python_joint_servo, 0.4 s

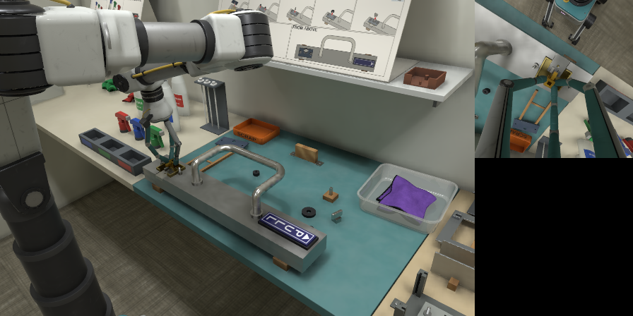R joints 81 17 -111 118 67 -75 18, 416 63 93, 6 -1 -100, 2 100 -1, 13, tips 0 -24 201, 6 5 200, -6 5 200. Torso joints 453. Base. Camera -146 -763 672, 61 59 -52, 66 -75 -8
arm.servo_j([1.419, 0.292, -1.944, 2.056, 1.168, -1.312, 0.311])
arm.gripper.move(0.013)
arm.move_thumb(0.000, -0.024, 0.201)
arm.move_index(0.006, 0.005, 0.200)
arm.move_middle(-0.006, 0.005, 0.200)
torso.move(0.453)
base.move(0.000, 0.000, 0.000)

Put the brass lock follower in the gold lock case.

arm.servo_j([1.397, 0.288, -1.959, 2.037, 1.143, -1.299, 0.308])
arm.gripper.move(0.000)
arm.move_thumb(0.000, -0.012, 0.198)
arm.move_index(0.002, -0.002, 0.198)
arm.move_middle(-0.003, -0.003, 0.197)
